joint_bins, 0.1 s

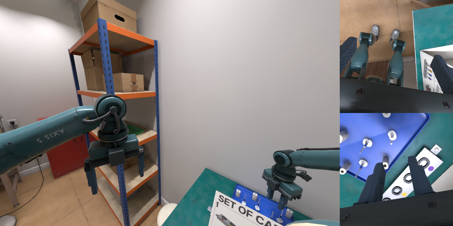R joints 33 112 -69 95 108 -57 91, 236 -621 148, -1 0 -100, -94 33 1, 35. L joints 98 5 -72 84 -83 109 -98, 415 -43 372, 0 0 -100, 0 -100 0, 110. Torso joints 453. Base. Camera 112 -44 632, 86 -45 -24, -47 -88 0

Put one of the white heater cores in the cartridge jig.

126 122 124 122 130 132 135 80 128 128 128 128 128 128 128 255 128 128 128 128
